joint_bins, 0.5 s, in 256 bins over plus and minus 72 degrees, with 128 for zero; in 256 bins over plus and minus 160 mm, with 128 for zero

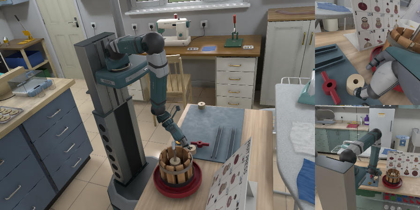R joints 11 70 123 -58 41, 505 -54 856, 33 34 -88, 73 -68 1, 36, tips 15 12 125, 15 82 125, 6 43 74. Torso joints 821. Base. Camera 1039 -834 1699, -57 63 -53, 79 59 -14

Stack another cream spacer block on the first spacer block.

125 137 118 129 128 95 128 128 128 128 128 128 128 128 128 128 128 128 128
